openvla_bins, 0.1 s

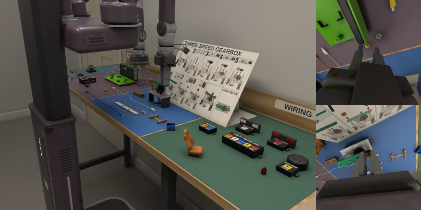R 31 -101 1228, -2 93 36, 39 34 -86, 14. L -100 -150 1543, 0 93 37, 100 -3 9, 29. Base. Camera 464, 1 -93 -36

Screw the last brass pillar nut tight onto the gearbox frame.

128 128 128 128 164 142 1 128 128 128 128 128 128 80 128 128 128
